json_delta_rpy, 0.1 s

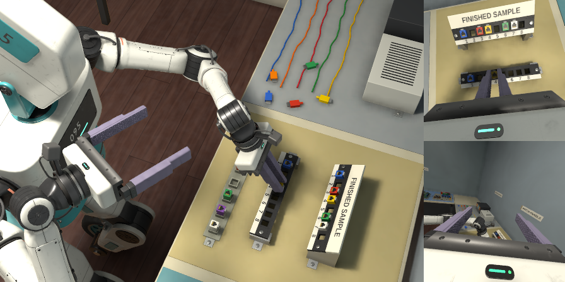R 391 -59 473, 57 82 -7, 82 -55 14, 128. L 594 138 63, 48 -3 -88, -8 -100 0, 17. Camera 674 -593 1329, -18 53 -83, 95 30 -2

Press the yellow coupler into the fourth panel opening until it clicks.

{"left": {"position": {"x": -0.4, "y": 0.4, "z": -5.5}, "grip": 0.00}}
